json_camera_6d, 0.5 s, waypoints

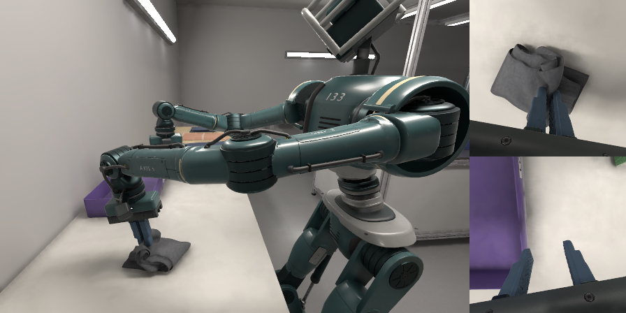R -248 38 853, 0 95 30, 94 -10 32, 42. L -220 208 563, 14 94 32, -99 14 0, 6. Base. Camera 1276, 1 -95 -30
{"right": {"position": [-0.248, 0.038, 0.853], "rotation": [-0.330, -0.287, 0.899, 0.944, -0.095, 0.316], "gripper": 0.042}, "left": {"position": [-0.220, 0.208, 0.563], "rotation": [0.045, 0.317, -0.947, -0.990, 0.144, 0.002], "gripper": 0.006}, "base": [0.000, 0.000, 0.000]}

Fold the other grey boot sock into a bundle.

{"right": {"position": [-0.248, 0.038, 0.854], "rotation": [-0.337, -0.291, 0.895, 0.941, -0.095, 0.324], "gripper": 0.042}, "left": {"position": [-0.232, 0.216, 0.562], "rotation": [0.088, 0.315, -0.945, -0.984, 0.173, -0.034], "gripper": 0.056}, "base": [0.000, 0.000, 0.000]}
